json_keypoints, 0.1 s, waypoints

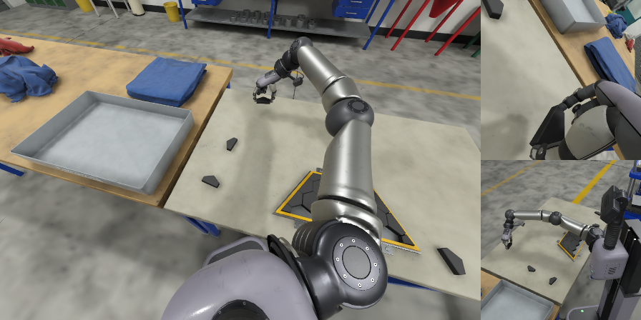R 597 -308 55, 0 0 -100, 42 91 0, 35, tips 13 6 105, 12 69 105, 5 38 53, -8 36 47. Base. Head -21 58. Camera 116 -28 474, 50 -19 -85, -36 -93 0
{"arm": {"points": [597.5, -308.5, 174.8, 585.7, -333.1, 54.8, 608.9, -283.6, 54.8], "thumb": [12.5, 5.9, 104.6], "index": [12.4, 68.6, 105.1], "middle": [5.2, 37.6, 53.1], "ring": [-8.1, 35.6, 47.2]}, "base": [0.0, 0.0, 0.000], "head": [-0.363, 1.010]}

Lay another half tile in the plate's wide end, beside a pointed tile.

{"arm": {"points": [597.4, -307.7, 174.8, 589.1, -325.7, 54.8, 605.7, -290.4, 54.7], "thumb": [13.6, 18.4, 103.9], "index": [13.5, 57.0, 104.5], "middle": [5.2, 37.7, 53.1], "ring": [-8.1, 34.7, 47.9]}, "base": [-17.2, 39.0, -0.138], "head": [-0.347, 0.996]}
